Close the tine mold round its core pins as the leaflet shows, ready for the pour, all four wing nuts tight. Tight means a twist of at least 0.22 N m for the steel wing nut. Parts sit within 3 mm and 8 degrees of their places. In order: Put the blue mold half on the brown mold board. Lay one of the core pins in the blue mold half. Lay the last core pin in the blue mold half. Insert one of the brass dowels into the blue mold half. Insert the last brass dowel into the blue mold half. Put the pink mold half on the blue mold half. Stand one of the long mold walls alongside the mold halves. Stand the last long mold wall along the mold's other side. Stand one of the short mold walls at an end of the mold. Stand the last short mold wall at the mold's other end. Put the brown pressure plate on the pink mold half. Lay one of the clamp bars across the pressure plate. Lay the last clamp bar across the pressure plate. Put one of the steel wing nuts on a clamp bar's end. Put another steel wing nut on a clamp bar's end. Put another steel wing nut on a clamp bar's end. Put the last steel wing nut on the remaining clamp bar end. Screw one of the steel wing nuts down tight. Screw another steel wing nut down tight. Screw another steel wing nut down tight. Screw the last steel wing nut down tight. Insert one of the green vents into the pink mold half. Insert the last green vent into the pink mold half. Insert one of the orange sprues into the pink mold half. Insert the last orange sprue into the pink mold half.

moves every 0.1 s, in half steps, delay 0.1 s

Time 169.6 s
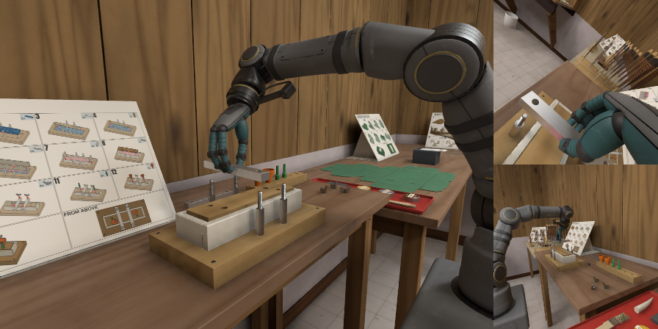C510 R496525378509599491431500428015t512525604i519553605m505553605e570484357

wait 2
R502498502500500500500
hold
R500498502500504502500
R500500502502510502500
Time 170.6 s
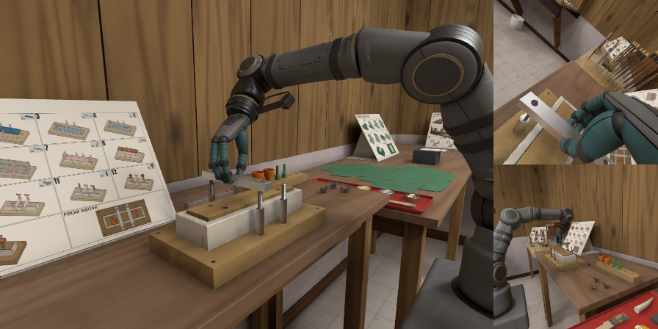C510 R496529378509599491432500427015t512526604i519553605m505553605e570485357

R500512502
R500512500
R502512500
R502512500
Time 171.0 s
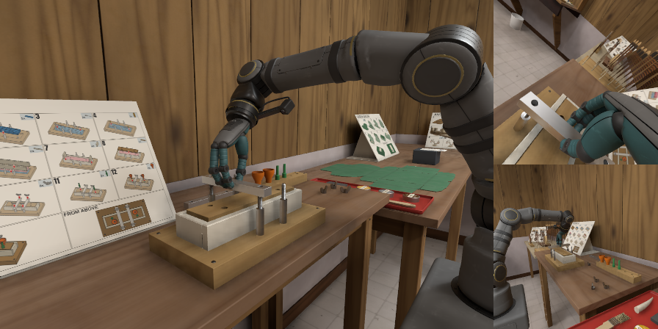C510 R496531378509599491432500427015t512526604i519553605m505553605e569485356

R502512502
R500512502
R500512502
R500512502t502517494m500491496
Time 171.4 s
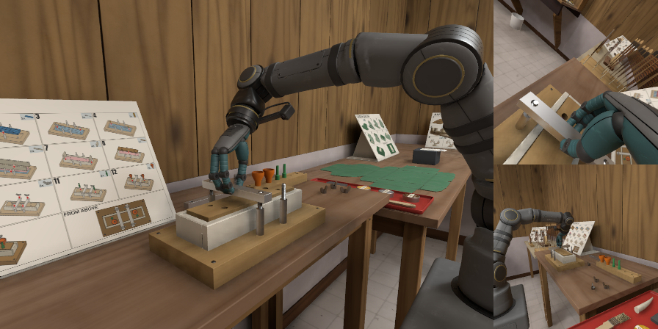C510 R496533378509599491432500427015t512526604i519553605m505553605e569485356

R502512502
R502514502
R502512500
hold
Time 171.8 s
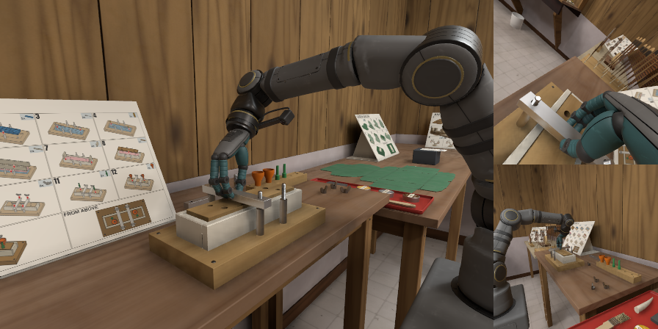C510 R496536378509599491432500427015t512525604i519553605m505553605e569485356

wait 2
Rt501511497i500495498m500495498
R502498502t500502500i500499500m500499500
R502496502t500499500i500501500m500501500
R502490502500502502500t500499500i500502500m500501500
R502474502500510500500t500498500i500502500m500502500
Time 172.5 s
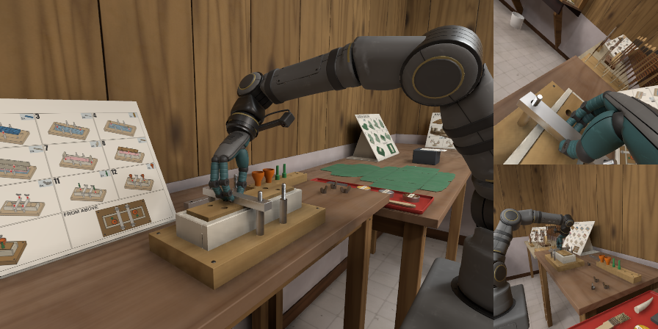C510 R496536378509599491432500427018t512524604i519554605m505554605e569485356

R502452502502522500500t500498500i500503500m500502500
R501422510506540499500t500494500i500506500m500507500
R502398522508554499500t501494500i500506500
R501396548508560499500
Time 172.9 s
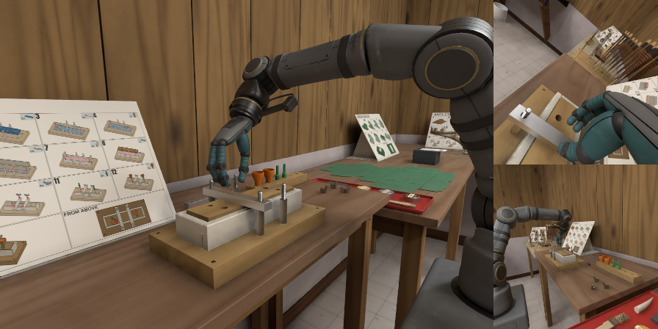C510 R496527379508599492421502438027t512520604i520559605m505559605e572483354

R500414576506564501500e517490510
R497456606508566501500e501500514
R497496626508570501500
R494538634508574501500
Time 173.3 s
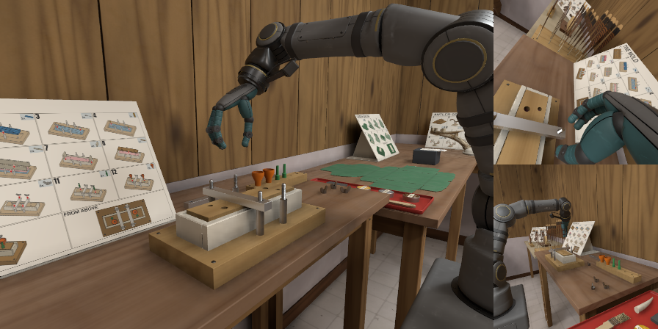C510 R496514392506600494404504473032t513517604i520562605m505562605e576481355

R490568632508576501500
R481586627508578501500
R471592622508578501500
R454586618508578503500
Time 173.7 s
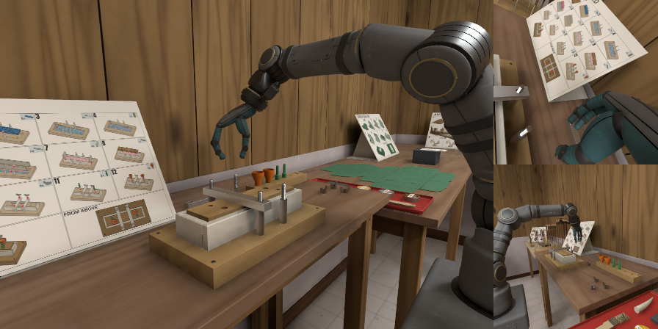C510 R493525415503600496402504519033t513517604i520562605m505562605e570484356

R438580612508576503500
R427574601508568505500
R429576583506554505500
R448574555504534502500
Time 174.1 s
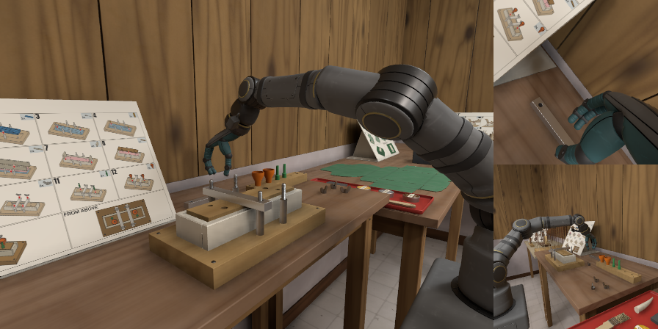C510 R482539433501600499419501559033t513517604i520562605m505562605e557498360

R471566529
R489544511
hold
R500506502
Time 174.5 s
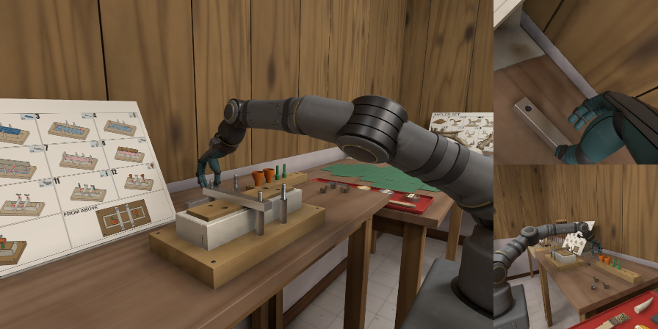C510 R477549439500600500426500567033t513517604i520562605m505562605e551508365

hold
hold
R502514502
R502526502
R500536500
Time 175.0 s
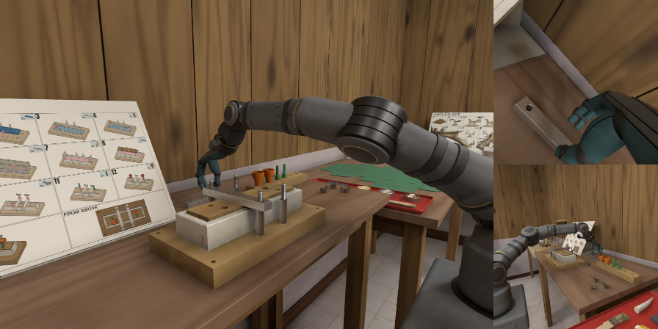C510 R477550439500600500426500567033t513517604i520562605m505562605e550508365

R500534500
R502524500
hold
hold
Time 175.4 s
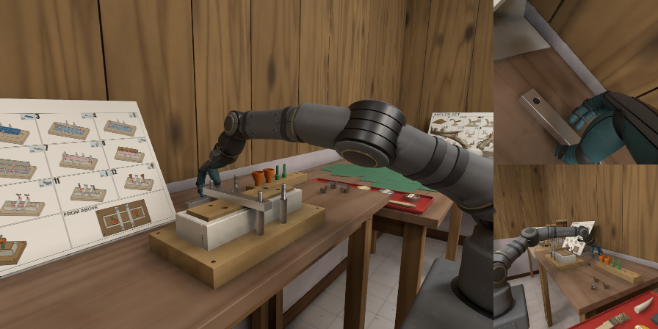C510 R477556439500600500426500567033t513517604i520562605m505562605e550509364

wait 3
Rt500505500i500495500m500495500
hold
R500500502t500505500m500495500
Rt500504500i500495500m500495500
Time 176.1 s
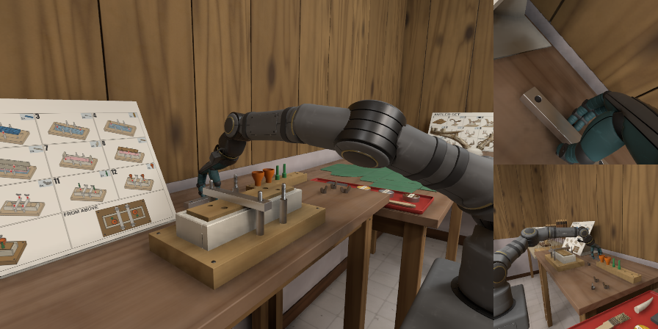C510 R477556439500600500426500567026t513520604i520558605m505558605e550509364

Rt500504500m500495500
Rt500504500i500495500m500495500
Rt500502500i500495500m500499500
Rt500504499i500498499m500498499
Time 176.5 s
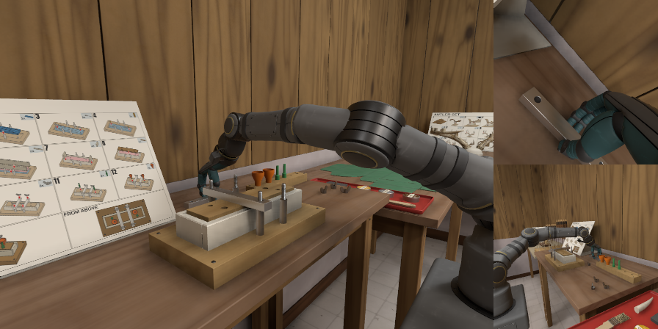C510 R477556439500600500426500567017t513523605i520554606m505553606e549509364

Rt501511496i499496498m500494497
Rt502518494i499493497m500491496
Rt502518494i499492497
Ri499491497m499491496
hold
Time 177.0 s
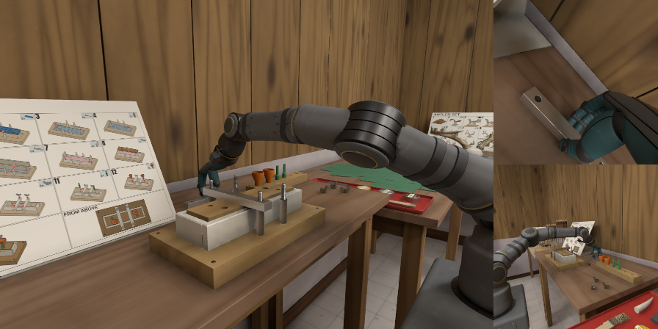C510 R477556439500600500426500567015t513525604i520553605m506553605e549510364

hold
R502486500
R502468500500496502500
R507440495500484502500
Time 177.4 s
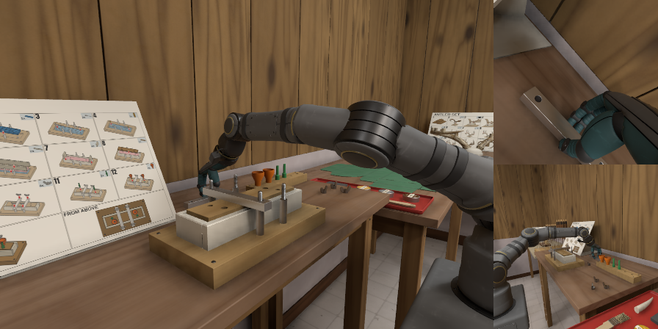C510 R477556439500600500426500567015t513525604i520553605m505552605e550509364

R512414483500464500500
R524398464500446500500
R536394445500436500500
R548400428500432500500
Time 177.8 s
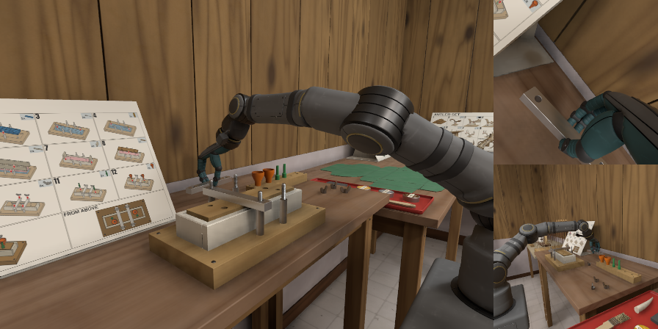C510 R478543436500600500415500553015t513525604i520553605m505552605e553503366

R553408419500430500500
R555412413498428500500
R555414413498428500500
R557416411498428498500
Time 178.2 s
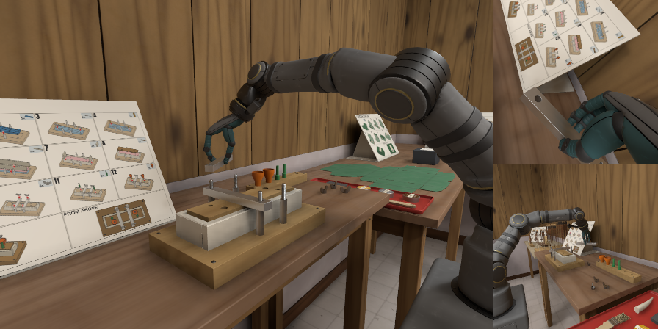C510 R487527423499600501401499515015t513525604i520553605m505552605e563490363

R560424410500430498500
R564444404500430498500
R569476399498430500500e570458483
R566516404498430498500e568464487
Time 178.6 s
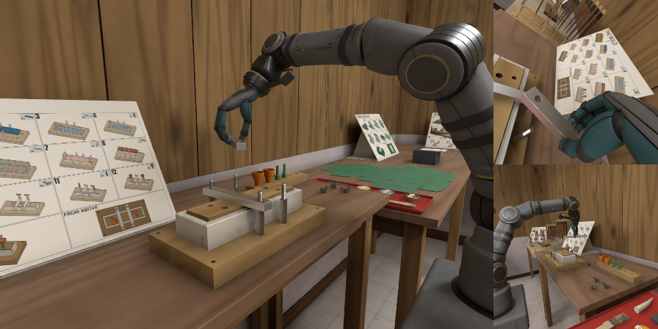C510 R497514407499600501404499472015t513525604i520553605m505552605e573482361

R557554419498432498500e549474491
R540574444498440498500
R521576468498452498500
R509558489500468500500
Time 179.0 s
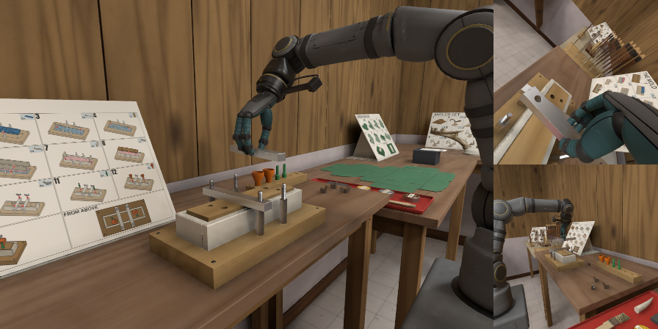C510 R507520392499600500422499437015t513525604i520553605m505552605e583477359

R502532498500482500500
hold
R502500500t501518494m500492497
hold
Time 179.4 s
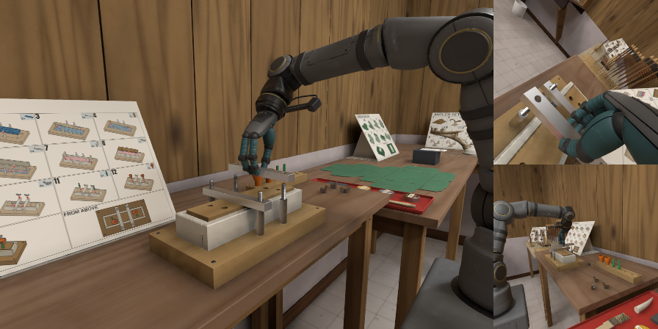C510 R508528391499600500433500426015t513525604i520553605m505552605e580478359

hold
R500500502500500498500
R498502500500496496500
R496504500
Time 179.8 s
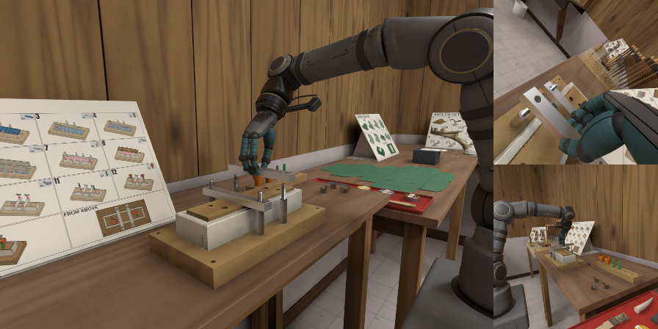C510 R508528391499600500433500426015t513525604i520553605m505553605e580478359

R498508500
R500510502
R500512502
R500512502
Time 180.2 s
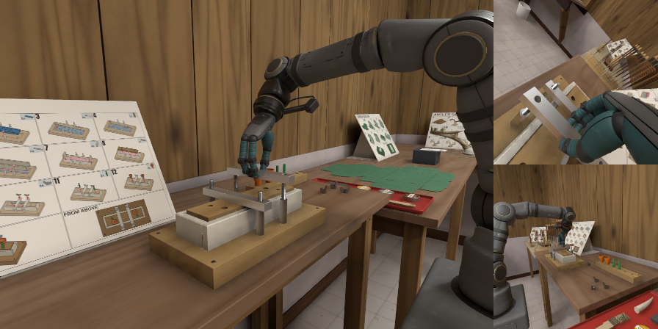C510 R507529391501600500434501425015t513525604i520553605m505553605e579479359

R500514500
R502514500
R502514500
R502512502
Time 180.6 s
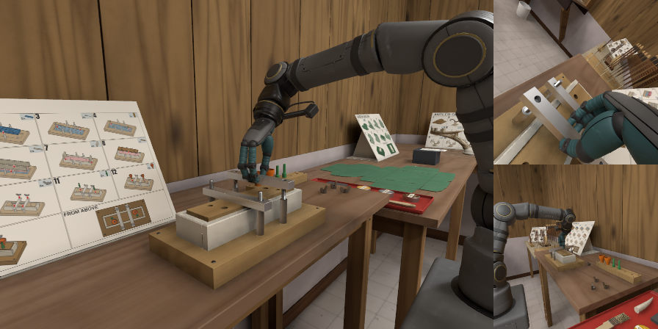C510 R507532390501600500434501425015t513525604i520553605m505553605e578479358

R502512502
R502512502
R502514502
R500514502
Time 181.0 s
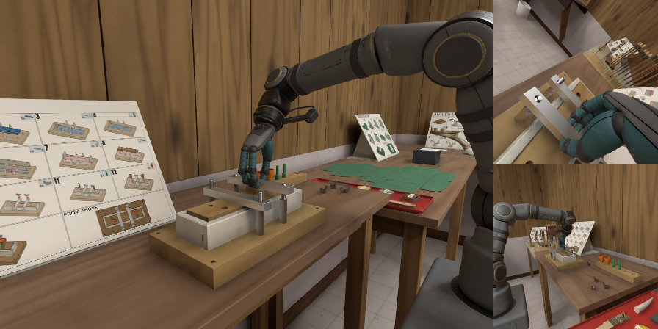C510 R507534390501600500434501425015t513525604i520553605m505553605e578479358

R500514502
R500510502
hold
R502500500
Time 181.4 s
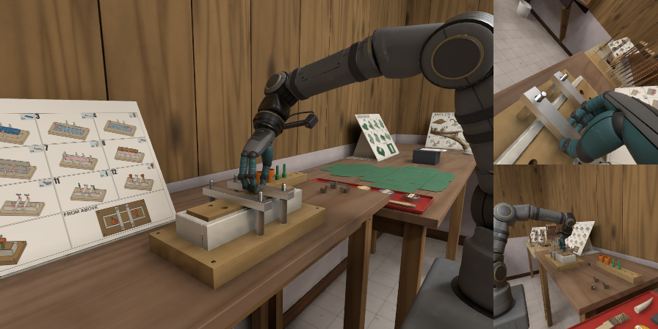C510 R507537391501600500434501425015t513525604i520553605m505553605e577480358

hold
hold
hold
Rt501509498i499496499m500495499
R500498502t501500500i500499500m500499500
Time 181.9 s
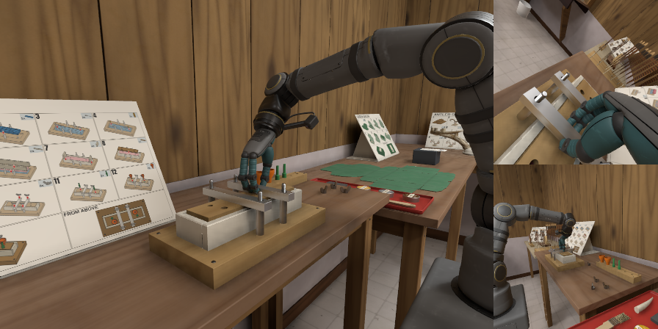C510 R507537390501600500434501425015t513525604i520553605m505553605e577480358

R500496502t500499500i500501500m500501500
R502494502t500499500i500502500m500502500
R502486502t500499500i500502500m500503500
R502478502t500498500i500503500m500503500
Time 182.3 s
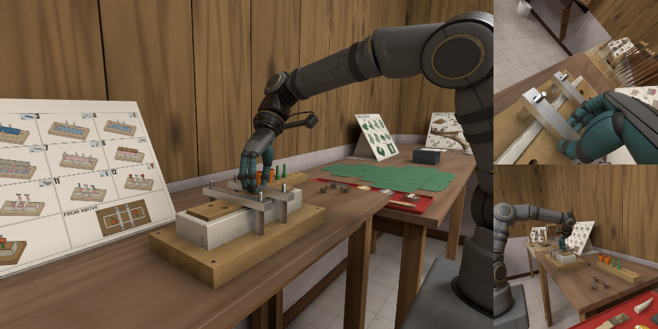C510 R507536391501600500434501425019t513523604i520555605m506555606e577480358

R500472502t500494500i500507500m500507500
R500472500i500506500
R500480500
hold
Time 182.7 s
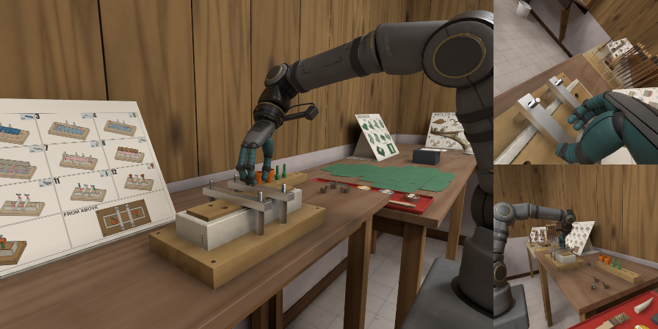C510 R507532390501600500434501425030t513518604i520561605m506561606e578479358

hold
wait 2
R512486517498510500500t500502500m500498499
R529472535500522500500t500507499i500498500m500496499
R556468566500542500500t500502500m500498500e557476514
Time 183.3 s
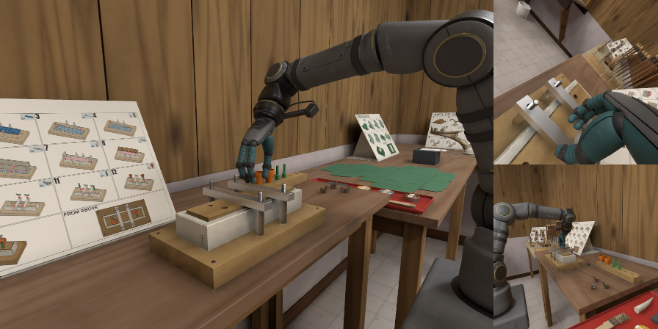C510 R508531391501600500433501426032t513517604i520562605m506562605e578479358

R577476590500560500500t500504500m500498500e579470518
R593492610500572500500t500498500i500499500m499500500e592472524
R600504619500578500500m499500500
R604516621502578500500t500498500m500501500
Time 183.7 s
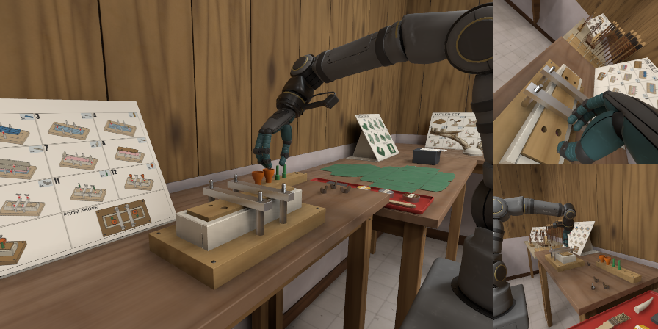C510 R519526405501600500413501450025t513521604i520560605m505559605e590475361

R604524621502580500500
R602528621502580500500m501500500e587498531
R600530623500580500500
R596532626500580500500
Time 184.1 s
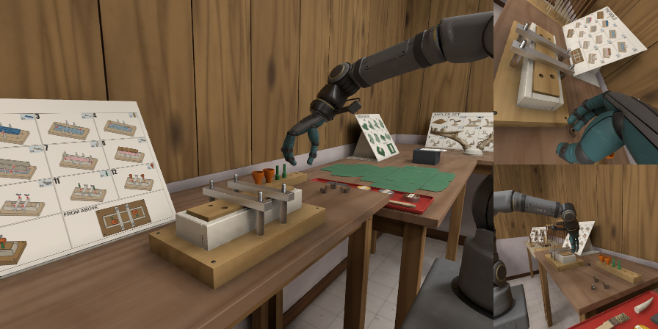C510 R537530425500600499400500496027t513519604i520559605m505560605e608473367

R592536626502578500500
R580548617502576498500
R566560603502570498500
R543570571502558498500
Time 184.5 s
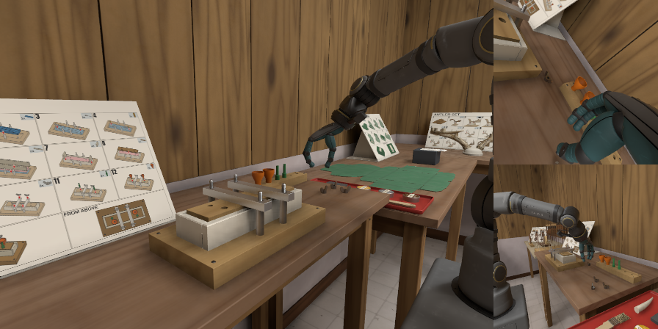C510 R553536446499600499409500542027t513519604i520559605m506559605e600473366

R524568541502544498500
R510546517502526500500
hold
hold
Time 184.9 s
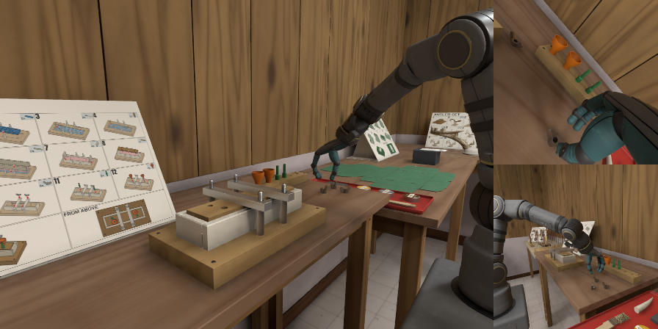C510 R559547456500600499425500566027t513519604i520559605m506559605e589476367

hold
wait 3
R498500500
hold
hold
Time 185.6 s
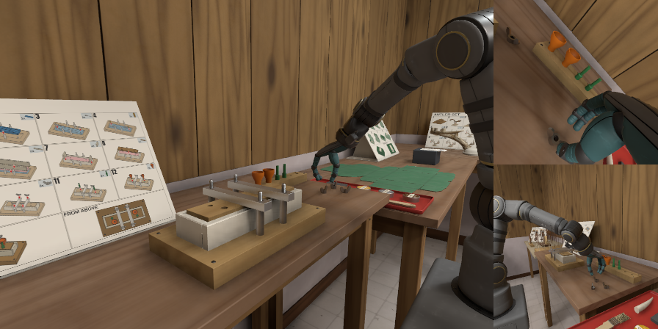C510 R559548456499600500426500567027t513519604i520559605m506559605e589476367

hold
R500516500
R500532502500500498500
R500546502
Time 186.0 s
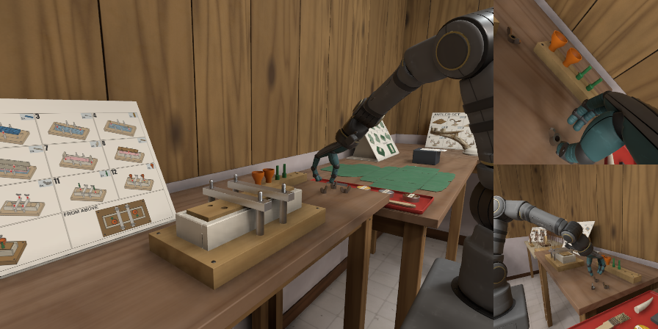C510 R559549456499600500426500567027t513519604i520559605m506559605e589476367

R500546502
R500532500
hold
hold
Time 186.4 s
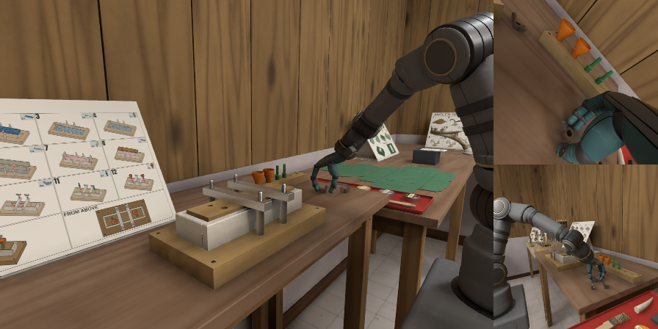C510 R559556456500600500426500567027t513519604i520559605m506559605e586477369

hold
Rt500502500i500498500m500497500
Rt500504500i500496500m500495500
Rt500504500i500496500
Rt500504500i500496500m500495500
Rt500504500i500496500m500495500
